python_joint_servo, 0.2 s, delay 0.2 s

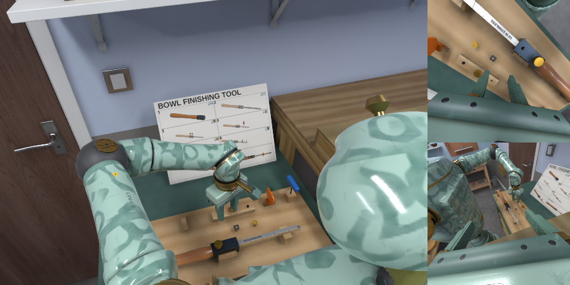R joints 19 68 22 121 -72 105 -76, 310 -269 1268, 1 91 -41, 100 1 4, 110. L joints 104 31 -116 104 -110 79 -94, 445 140 967, -1 0 -100, -61 79 0, 40. Torso joints 378. Base. Camera -77 180 1664, 77 -2 -64, -5 -100 -3
right.servo_j([0.339, 1.186, 0.383, 2.104, -1.254, 1.835, -1.331])
right.gripper.move(0.110)
left.servo_j([1.810, 0.547, -2.031, 1.820, -1.920, 1.381, -1.644])
left.gripper.move(0.040)
torso.move(0.378)
base.move(0.000, 0.000, 0.000)

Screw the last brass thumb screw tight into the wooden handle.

right.servo_j([0.338, 1.185, 0.384, 2.105, -1.254, 1.836, -1.331])
left.servo_j([1.690, 0.416, -1.952, 1.516, -1.926, 1.423, -1.083])
